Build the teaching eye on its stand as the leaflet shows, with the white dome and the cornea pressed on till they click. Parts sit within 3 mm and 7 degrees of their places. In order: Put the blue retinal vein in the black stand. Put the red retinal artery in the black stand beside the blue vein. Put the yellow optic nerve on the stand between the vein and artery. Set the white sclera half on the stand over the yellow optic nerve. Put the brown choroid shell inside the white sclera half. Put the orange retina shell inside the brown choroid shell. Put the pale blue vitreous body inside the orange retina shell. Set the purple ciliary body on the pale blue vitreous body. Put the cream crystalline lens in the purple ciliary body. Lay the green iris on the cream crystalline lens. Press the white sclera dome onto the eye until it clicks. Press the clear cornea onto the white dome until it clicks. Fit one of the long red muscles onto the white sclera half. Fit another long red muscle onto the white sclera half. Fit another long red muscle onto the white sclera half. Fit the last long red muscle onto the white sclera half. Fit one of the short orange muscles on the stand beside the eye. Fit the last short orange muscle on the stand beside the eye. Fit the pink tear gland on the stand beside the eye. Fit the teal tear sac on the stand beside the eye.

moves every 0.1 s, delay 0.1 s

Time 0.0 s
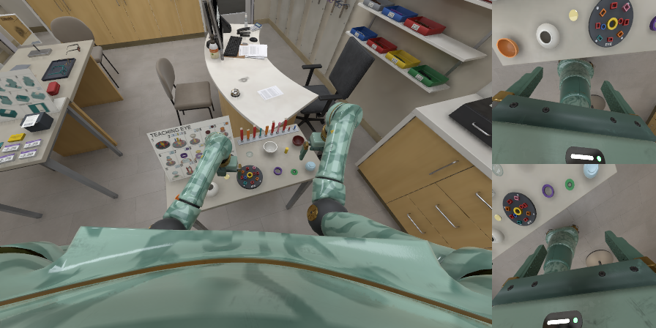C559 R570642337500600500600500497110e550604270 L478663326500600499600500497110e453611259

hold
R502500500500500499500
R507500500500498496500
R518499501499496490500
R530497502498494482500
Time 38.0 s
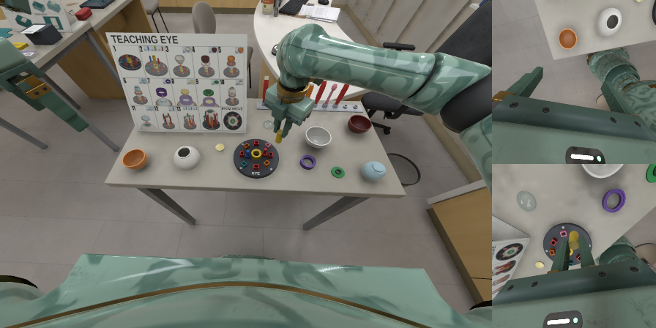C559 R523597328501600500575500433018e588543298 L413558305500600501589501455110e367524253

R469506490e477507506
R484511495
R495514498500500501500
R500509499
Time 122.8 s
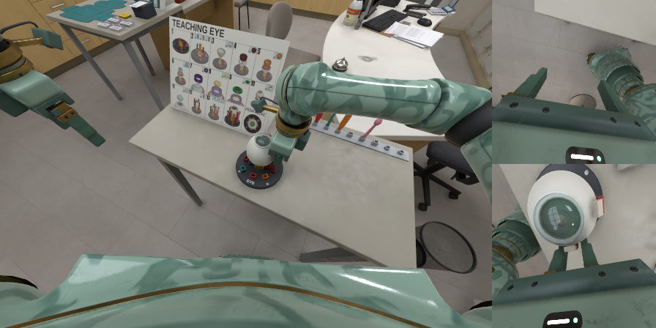C559 R523601308499600500543500590025e596549295 L413569305500600499589500455096e366528252

R500478500
R500467499e500478502
R501462500500501500500
R505466505500505500500
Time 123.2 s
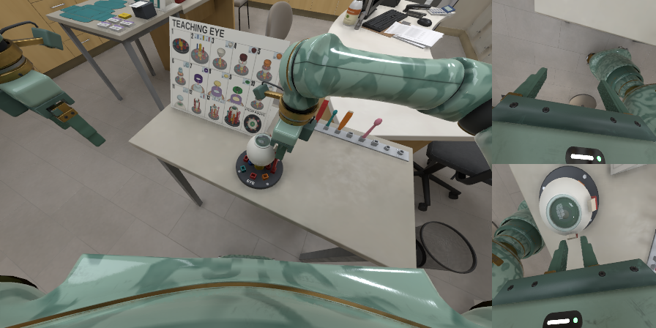C559 R523590308499600500544500590025e596542295 L413570305500600499589500455096e366528252

R511475513500512500500
R522487526499523500500
R532496538499533500504
R538501544500539500500
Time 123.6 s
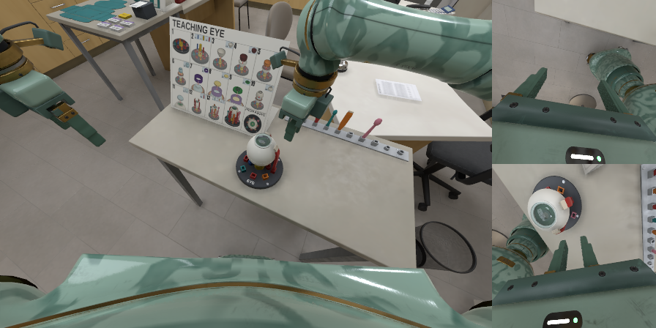C559 R530581317499600500565501576027e599533294 L413570305500600499589500455096e366528252

R540502547500541500500e511500493
R541502548500542499500
R541503548500542499500
R540503548500542500500
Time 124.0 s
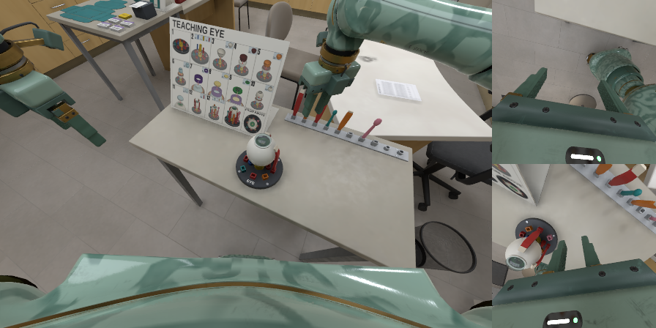C559 R547582338500600500597501524029e603532291 L413570305500600499589500455096e366528252

R539503547500541500500
R535503541501537499500
R529504533501530499500
R518508520501518499500
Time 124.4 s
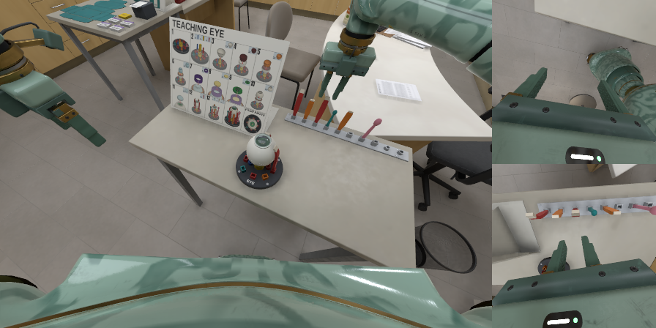C559 R563584357499600499594500467029e599531293 L413570305500600499589500455096e366528252

R507512509501507499500
R501509503501502500500
hold
hold
